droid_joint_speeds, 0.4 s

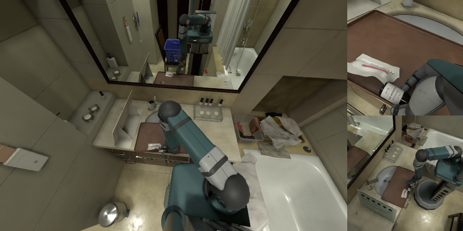R joints -46 71 121 -40 51, 312 310 805, -31 36 -88, 95 9 -29, 16, tips 15 25 124, 16 70 125, 6 43 75. Torso joints 813. Base. Head 8 55. Camera 12 183 1754, 57 8 -82, 14 -99 0

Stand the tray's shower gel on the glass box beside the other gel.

[0.00, 0.00, 0.00, 0.00, 0.00, 0.91, 0.000, 0.008, 0.000, 0.000, -0.008, 0.000, 0.000, 0.000, 0.000, 0.000, 0.000, 0.000, 0.000, 0.00, 0.00]
